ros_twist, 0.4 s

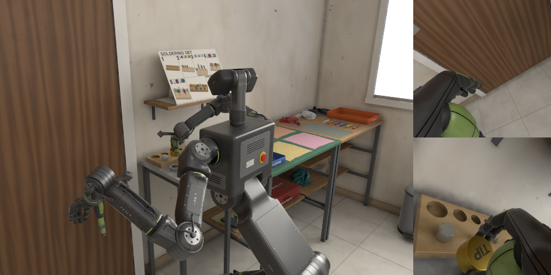R 521 -123 98, 24 -17 -96, 79 -54 29, 45, tips 15 12 124, 24 73 125, 7 72 125, -10 42 56, -22 42 51. L 156 570 124, 0 0 -100, -100 0 0, 96, tips 15 12 123, 21 -106 124, 4 -106 125, -13 -107 122, -28 -104 102. Base. Camera -716 1004 711, 63 -71 -31, -75 -67 0

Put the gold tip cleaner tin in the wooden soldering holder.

right_twist: {linear: {x: 0.113, y: 0.031, z: 0.006}, angular: {x: -0.04, y: -0.05, z: 0.00}}
right_gripper: {position: 0.031}
right_thumb: {thumb_x: 0.000, thumb_y: 0.000, thumb_z: 0.000}
right_index: {index_x: 0.000, index_y: 0.000, index_z: 0.000}
right_middle: {middle_x: 0.000, middle_y: 0.000, middle_z: 0.000}
right_ring: {ring_x: 0.000, ring_y: 0.000, ring_z: 0.000}
right_little: {little_x: 0.000, little_y: 0.000, little_z: 0.000}
left_twist: {linear: {x: 0.000, y: 0.000, z: 0.000}, angular: {x: 0.00, y: 0.00, z: 0.00}}
left_gripper: {position: 0.096}
left_thumb: {thumb_x: 0.000, thumb_y: 0.000, thumb_z: 0.000}
left_index: {index_x: 0.000, index_y: 0.000, index_z: 0.000}
left_middle: {middle_x: 0.000, middle_y: 0.000, middle_z: 0.000}
left_ring: {ring_x: 0.000, ring_y: 0.000, ring_z: 0.000}
left_little: {little_x: 0.000, little_y: 0.000, little_z: 0.000}
cmd_vel: {linear: {x: 0.000, y: 0.000}, angular: {z: 0.000}}
